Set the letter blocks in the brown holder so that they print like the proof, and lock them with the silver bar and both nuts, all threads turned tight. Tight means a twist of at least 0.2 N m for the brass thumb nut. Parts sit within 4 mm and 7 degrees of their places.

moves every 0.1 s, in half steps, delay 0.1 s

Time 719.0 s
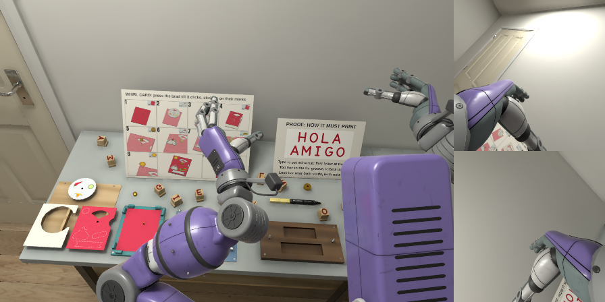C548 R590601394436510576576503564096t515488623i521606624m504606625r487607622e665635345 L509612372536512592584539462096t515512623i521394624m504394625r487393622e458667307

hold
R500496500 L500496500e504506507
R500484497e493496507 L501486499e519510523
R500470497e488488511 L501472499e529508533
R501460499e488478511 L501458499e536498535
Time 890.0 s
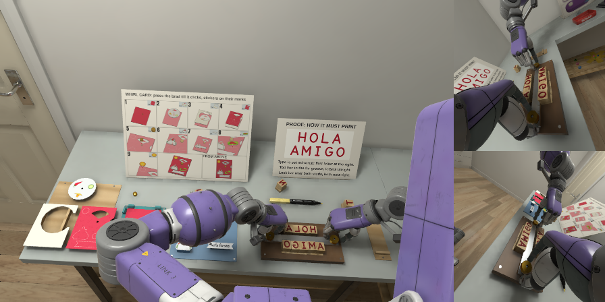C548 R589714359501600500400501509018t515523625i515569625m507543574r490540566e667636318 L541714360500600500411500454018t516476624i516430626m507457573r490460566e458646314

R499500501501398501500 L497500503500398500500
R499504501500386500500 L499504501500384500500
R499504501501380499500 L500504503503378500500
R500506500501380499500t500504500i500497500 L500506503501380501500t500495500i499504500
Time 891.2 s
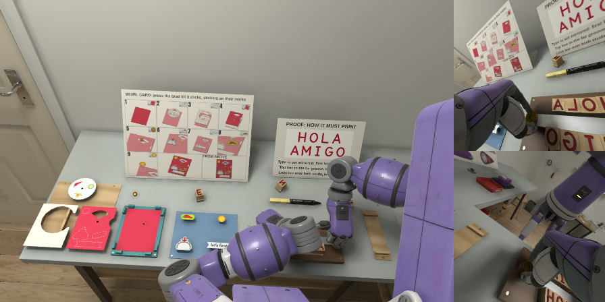C548 R589715358499600500497500400010t515530624i515566625m507544572r490540564e634643336 L541715360500600501552500415010t513472624i516438624m507456570r490460562e485680311

R501502501501552499500t502512496i502487496m500500497r500500497e536500488 L500500503500552500500m500500497
R501502501500594500500t502510497i502489497m500500497r500501497 L500500503500594500500m500500497r500499497
R501500501499616501500t502509498i501490498m500500497r500501497e591504459 L500500503500618500500e393426478
R501500501499620501500i501490497m500500497r500501497 L501500501500622500500t502481494i502514496m500499498
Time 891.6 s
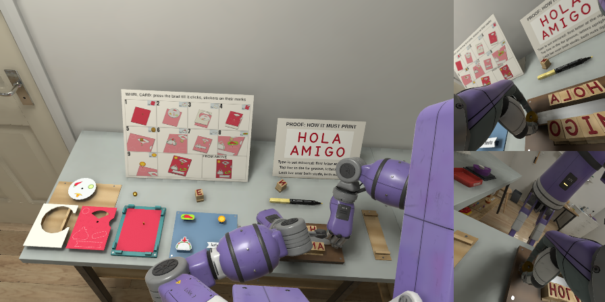C548 R589715358500600501464501407009t514531624i515566625m507544567r490541560e641643333 L541715361500600500521500402010t515472624i515438624m507456566r490459558e475676310

R501500501500620500500t503509498i501489497m500500497 L500500500499620499500i502513496m500499498r500499499
R501502501501616501500t502508498i501490497m500501498r500501498e586490442 L500500500499614499500
R500500503501602501500t502507498i501491498m500501498 L500500500500600497500t501483495r500499499e466424519
R501502504501592501500t501508498r500501499e553472463 L500500500500590497500t501484496e482416536
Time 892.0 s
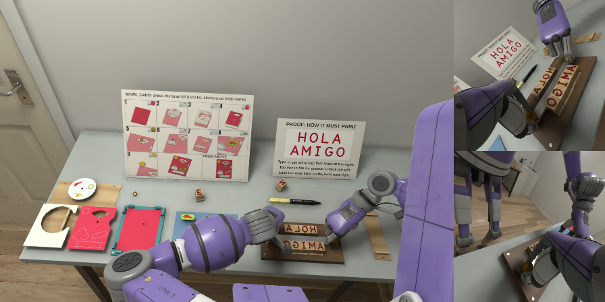C548 R589715358501600500407501464010t515531624i515566625m507544564r490542556e660643323 L541715360499600500441499419010t515471624i515437624m507455563r490458556e460660307

R503502503501582501500t501509497i501489497 L499500501499580499500t500485496i502513496e498424544
R503502503501574501500t501510497e526464484 L499500501499574499500
R501502501501564501500 L499500501499564499500t500486496i502513496
R501502501500562500500t500511497i501489497 L499500501500560500500t499487496i502512496
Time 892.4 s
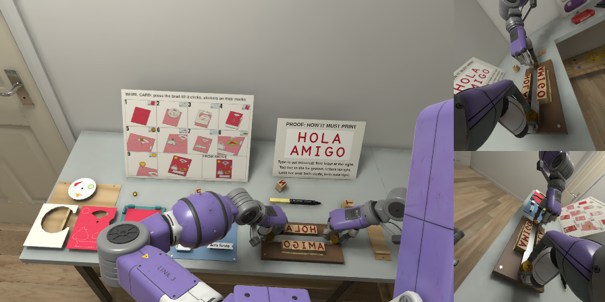C548 R589715358501600500402501517010t516530624i515566625m507545563r490543556e668636317 L541715361500600500408500461010t516471624i515436625m507455563r490457556e458646315

R501502501500564500500t500512497i502487497 L500500503500562500500t499488497
R500502500500568500500t500513496 L500500503500570500500t499489497
R501502501500578500500 L500500503499578501500t499488497i503515496e547506541
R503502503500586500500t501512497i501489497 L499500501499586501500t499487496i503516495
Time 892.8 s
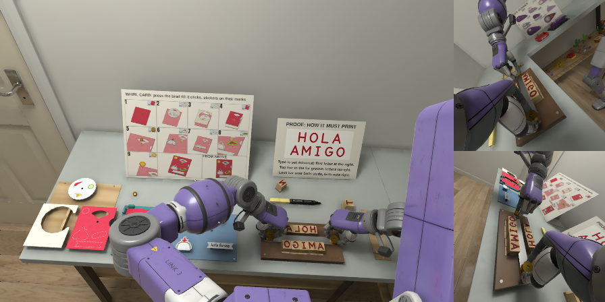C548 R589715358500600499423501564010t515530624i515565625m507545563r490543556e671639313 L541715361500600501401500512010t516470624i515435625m507455563r490457556e464647320

R503502503501600499500t502511497e472560505 L499500501500600503500
R501500501501614499500t501510497i501490497 L500502500501612501500i502515495
R500500503503620500500t500509498i501491498e429566535 L499500501500618503500e594496557
R500500503501620499500i501492498 L499500501500620503500t499489497i502514496
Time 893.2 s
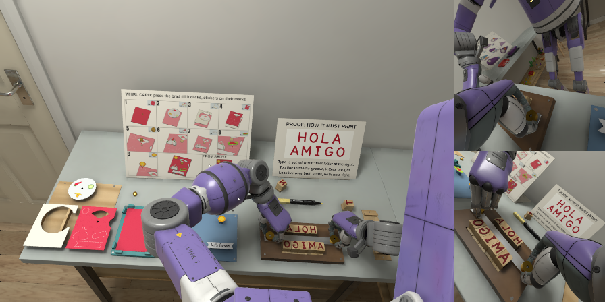C548 R589715358500600499483501598010t516529624i515564625m507545563r490543556e666652314 L541715361501600501432500573010t515470624i516435625m507455563r490457556e478649331

R500500503501618499500e403560538 L499500501500620503500t499488496i502515495e590486541
R500500500499606499500t501508498i501496499 L499500501500606503500t500492498i501510497
R500500500500570497500t501502500i500499500 L499500501500570503500t500498500i500502500
R500500500500528497500t502500500i500501500 L499500501500528503500t501501500i500499500
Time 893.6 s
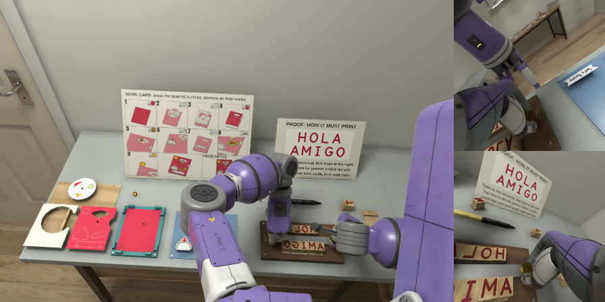C548 R589715358499600500561501579012t514527625i515563625m507545562r490543556e648664320 L541715360501600500507500600010t514470624i515435625m507455563r490457556e495646339

R500500500500502500500t502499500i500502500 L499500501500504503500t501502500i501499500
R499500501500480500500t502499500i500503500 L499500501500482503500t501502500i501499500
R500500503500438500500t501498500i500503500e552464494 L500498500501438501500t500502500i500499500
R500496503500400500500t500498499i500503500 L500498500500400500500i500499500e433506476
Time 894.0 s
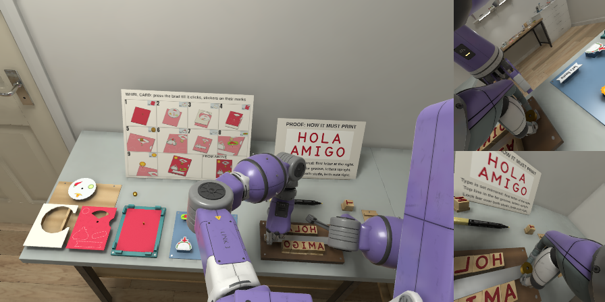C548 R589715358500600500566500575015t515525625i515565625m507545562r490543556e646666321 L541715361500600500514500599013t515471624i516432625m507455563r490457556e497646340

R501496499499382499500t500498499 L500496500500382500500
R500496497500376500500e593432458 L500494500500378500500
R500496497499378501500m500500502r500499502 L499496499500380497500
R500496497499382501500t500501500i500501500m500499506r500499505 L499498501500382497500t500503500m500501503r500501502e408496439
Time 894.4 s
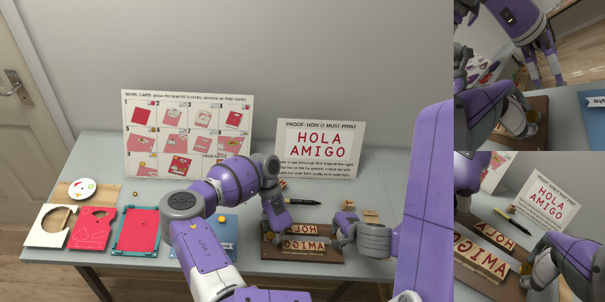C548 R589714359501600500495500600019t516523624i515568625m507545562r490543556e663654315 L541714361499600501441499581015t514473624i516430625m507455563r490457556e481648333

R499500499499394501500t499501500m500498507r500497506 L497502500499396499500i500501500m500500506r500501505
R500500500500402503500m500499507r500498506e514428512 L500500500499404499500m499501507r500502507
R500498500500414503500m499500506r500499505 L501500499500416497500i499500500m499500506r500502506
R500496503500430503500r500500504 L501500499501430499500m500500505r500501505
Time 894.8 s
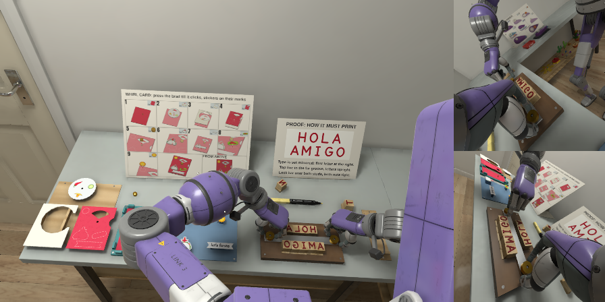C548 R589714358501600500432501574018t515523624i515569625m507543569r490540561e671640313 L541714361499600500403499525017t514475624i516431625m507456568r490459559e465647322

R501498504500440503500 L499500499501438499500m500500502
R501500504500444500500 L499500499500444500500m500500502
R500500503500438500500e487532507 L501500499499440499500e486520471
R497498500500424500500e482562504 L503500497499426499500e491552459
